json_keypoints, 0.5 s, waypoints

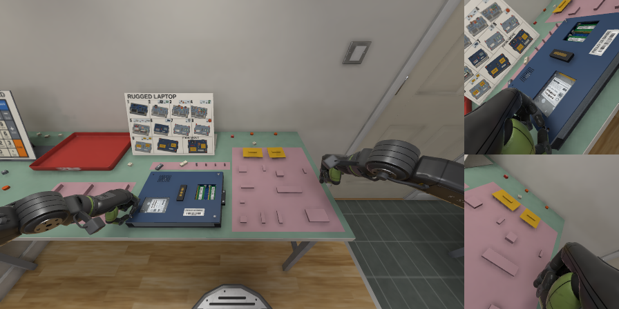R 430 -303 909, -1 0 -100, 100 -1 -1, 0, tips 21 44 80, 17 46 124, 6 43 75, -10 41 66, -23 39 59. L 351 337 825, -1 0 -100, -94 34 1, 0, tips 17 -35 107, 19 -53 108, 6 -44 68, -10 -41 61, -21 -40 55. Base. Head 0 42. Camera 104 0 1320, 74 0 -67, 0 -100 0
{"right": {"points": [430.6, -303.2, 1029.1, 419.8, -302.6, 909.2, 439.8, -302.8, 909.1], "thumb": [21.1, 44.1, 80.2], "index": [17.4, 46.3, 124.0], "middle": [6.0, 43.4, 74.6], "ring": [-10.3, 40.7, 66.2], "little": [-22.5, 38.6, 59.4]}, "left": {"points": [352.6, 336.7, 945.3, 341.9, 340.4, 825.4, 360.7, 333.6, 825.2], "thumb": [17.3, -34.6, 106.5], "index": [19.2, -53.1, 108.3], "middle": [6.3, -43.7, 68.4], "ring": [-9.5, -41.0, 60.7], "little": [-21.3, -40.4, 55.1]}, "base": [0.0, 0.0, 0.000], "head": [0.000, 0.734]}

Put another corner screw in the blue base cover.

{"right": {"points": [430.5, -303.6, 1029.2, 419.6, -302.8, 909.3, 439.6, -303.1, 909.1], "thumb": [21.5, 44.3, 81.0], "index": [17.0, 48.2, 124.8], "middle": [6.1, 43.6, 74.6], "ring": [-10.3, 40.0, 66.8], "little": [-22.5, 38.4, 60.1]}, "left": {"points": [351.4, 337.3, 945.2, 340.4, 341.1, 825.3, 359.8, 334.1, 825.1], "thumb": [17.5, -37.5, 105.3], "index": [19.7, -50.2, 106.7], "middle": [6.2, -43.7, 68.7], "ring": [-9.6, -40.8, 60.8], "little": [-21.1, -40.4, 55.1]}, "base": [0.0, 0.1, 0.000]}
